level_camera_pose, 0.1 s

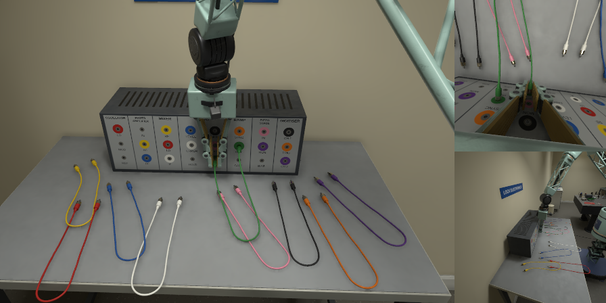R -35 544 791, 0 100 9, -100 0 3, 12. Base. Camera 619, 0 55 84, 100 0 0
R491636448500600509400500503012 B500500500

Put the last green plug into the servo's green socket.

R491636450500599512400500503000
